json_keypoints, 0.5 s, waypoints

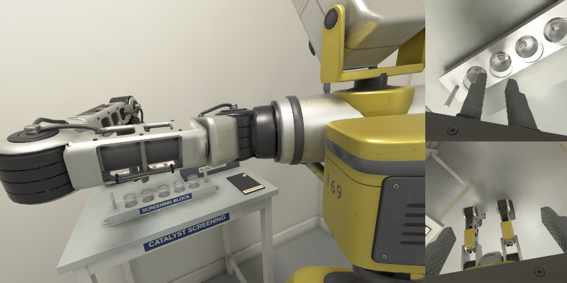R 383 -126 279, 0 0 -100, 0 -100 0, 110. L 153 523 111, 0 0 -100, -22 -98 0, 25. Base. Camera -318 195 346, 94 19 -27, 17 -98 -11
{"right": {"points": [383.3, -125.8, 399.3, 383.4, -60.8, 279.3, 383.3, -190.8, 279.3]}, "left": {"points": [153.5, 522.8, 231.4, 148.3, 501.2, 111.3, 158.4, 545.3, 111.5]}, "base": [0.0, 0.0, 0.000]}

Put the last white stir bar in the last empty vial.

{"right": {"points": [383.5, -125.9, 399.4, 383.5, -60.9, 279.4, 383.4, -190.9, 279.4]}, "left": {"points": [219.9, 423.0, 236.2, 214.8, 401.3, 116.1, 224.9, 445.4, 116.2]}}
